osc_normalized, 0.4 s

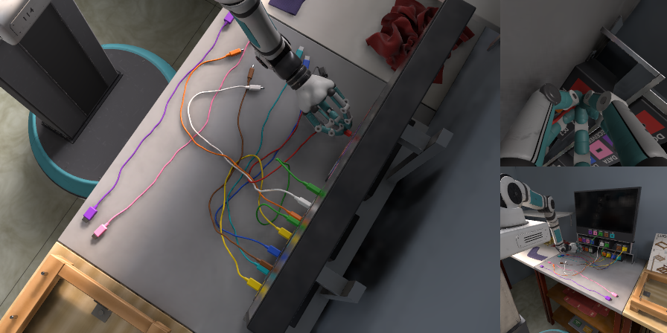R 750 205 48, 93 -16 -33, 27 -34 90, 2, tips 0 -15 145, 4 -5 144, 5 6 144, -5 1 143, -17 0 144. Base. Camera 748 -245 1274, -11 19 -98, 85 53 1

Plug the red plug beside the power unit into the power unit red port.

[0.028, -0.003, 0.025, 0.000, 0.000, 0.000, 0.54, 0.000, -0.195, 0.084, 0.283, -0.093, 0.140, 0.171, 0.234, 0.136, -0.175, 0.240, 0.140, -0.231, -0.053, 0.123, 0.000, 0.000, 0.000]
